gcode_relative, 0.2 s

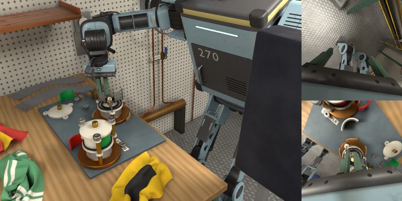R 452 -281 969, -4 -3 -100, 71 -70 -1, 12. L 153 221 708, 8 -29 -95, 37 -88 30, 110. Base. Camera 976 542 1487, -59 -63 -51, -72 69 -3

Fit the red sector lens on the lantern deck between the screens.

T1 G91 G1 X35.9 Y6.9 Z-16.6 A-2.8 B3.0 C-18.7 S12.1
